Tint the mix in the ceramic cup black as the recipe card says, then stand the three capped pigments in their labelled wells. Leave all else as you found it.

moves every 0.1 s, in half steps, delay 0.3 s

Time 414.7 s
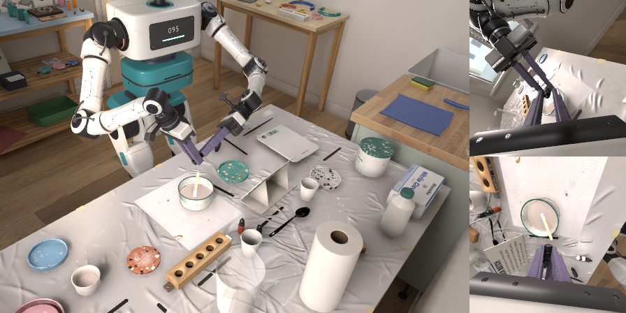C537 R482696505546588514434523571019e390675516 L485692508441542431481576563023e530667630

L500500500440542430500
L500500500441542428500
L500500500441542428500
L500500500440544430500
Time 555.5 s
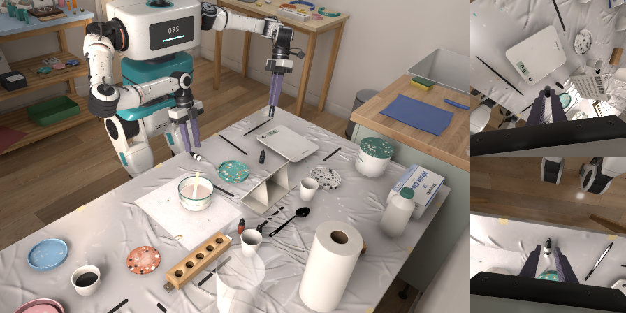C537 R475718548519597483565500576036e411645504 L548681583494590458538463415014e546639684

R503514497
hold
hold
R500500500500502500493
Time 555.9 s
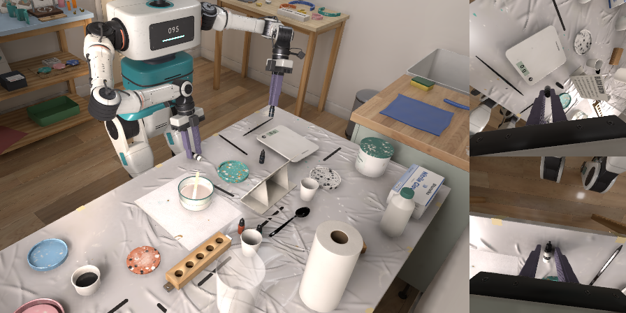C537 R476723547519597483565500576036e411648504 L548681583494590458538463415014e546639684

hold
R500500500500500500500
R500498500500498500493
hold
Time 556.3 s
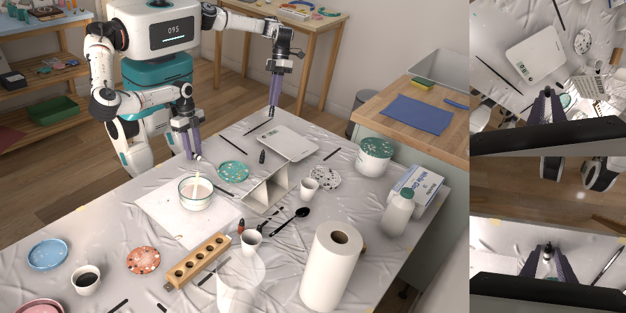C537 R476724547519597483565500576036e411648504 L548681583494590458538463415014e546639684

R500500500500500500493
hold
hold
hold
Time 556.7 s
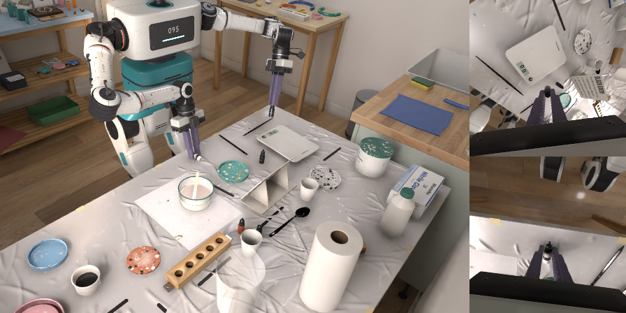C537 R476724547519597483565500576020e411648504 L548681583494590458538463415014e546639684

R500500500500500500493
R500500500500500500504
hold
hold
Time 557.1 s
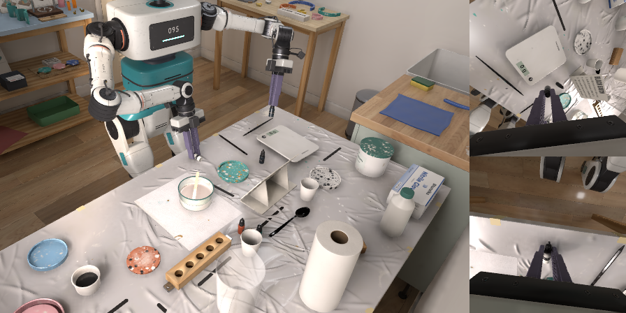C537 R476724547519597483565500576019e411648504 L548681583494590458538463415014e546639684

hold
hold
hold
R500480500
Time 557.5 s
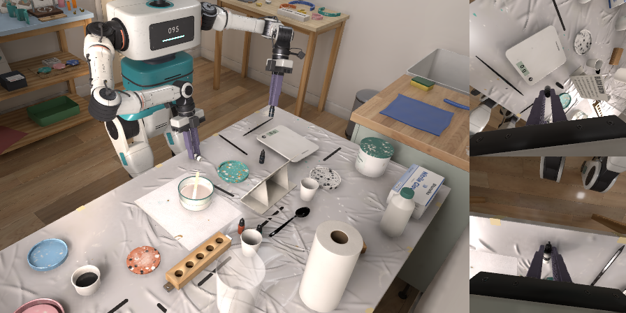C537 R476724547519597483565500576019e411648504 L548681583494590458538463415014e546639684

R501458498501504498500
R503446488502518492500
R505444469501532483500
R509444442504546473500
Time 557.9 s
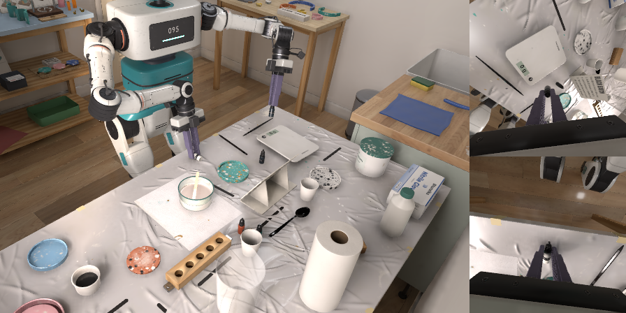C537 R476721547520597483565500576019e411646504 L548681583494590458538463415014e546639684

R515448416509558467500
R517454402512562464500
R517462398513560462500
R516470395514558460500
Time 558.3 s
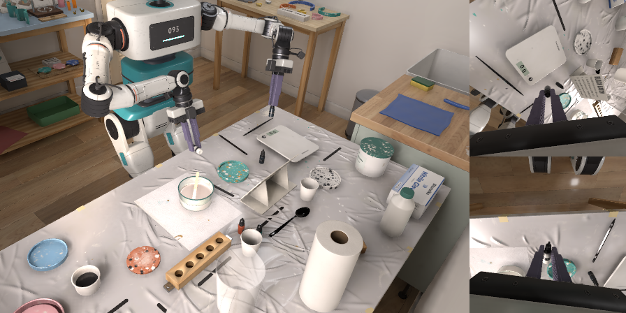C537 R477708537530593479583486554019e400642500 L548681583494590458538463415014e546639684

R514474394517556459500
R515476392519554458500
R517480393522554457500e441494508
R517484393525552456500e449498510
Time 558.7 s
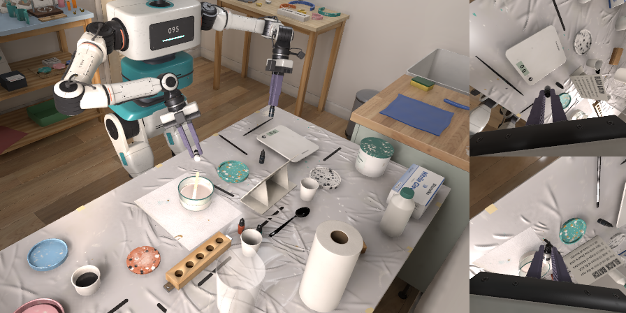C537 R481700514544585472590457510019e382642500 L548681583494590458538463415014e546639684

R515486392527550455500
R515488392528546454500
R515490392531544453500
R514494394533544452500
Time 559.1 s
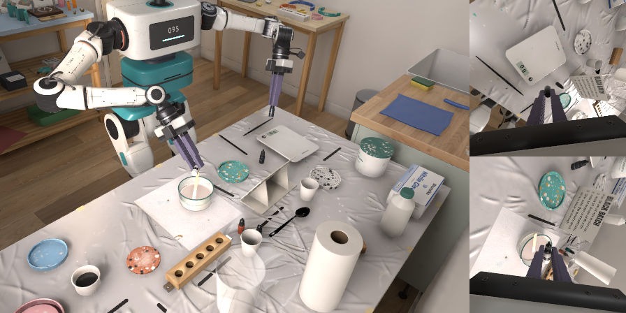C537 R484696490558574466566433466019e370642502 L548681583494590458538463415014e546639684

R516498395533542452500
R516502395536538451500
R516506395539534450500
R515512397541532449500
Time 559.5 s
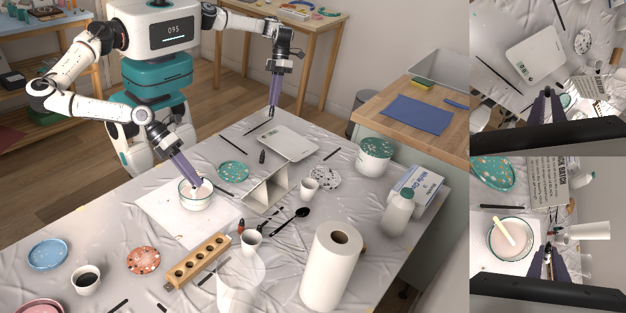C537 R487694466569560460523430433019e367646504 L548681583494590458538463415014e546639684

R516518404540528452500e540514494
R512514431528520464500e537498491
R511510463516510479500
R507510479512506488500e530466483
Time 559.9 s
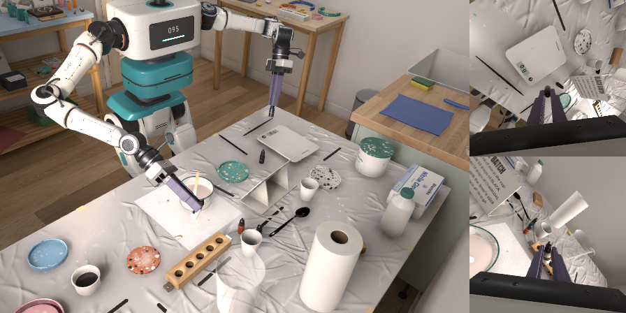C537 R490696443579545458480454414019e372650504 L548681583494590458538463415014e546639684

R503510475510506489500e534456483
R501510474510506489500e538456485
R501506474510506489500e536472490
R503512470513508486500
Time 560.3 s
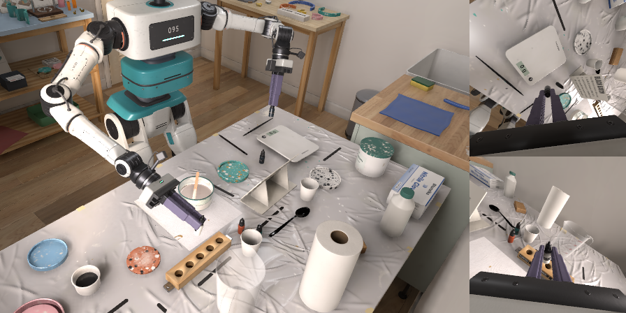C537 R492699434582537456466470411019e379643501 L548681583494590458538463415014e546639684

R503526466518510480500
R504534467522510477500
R503534479519508478500
R502524490514506484500
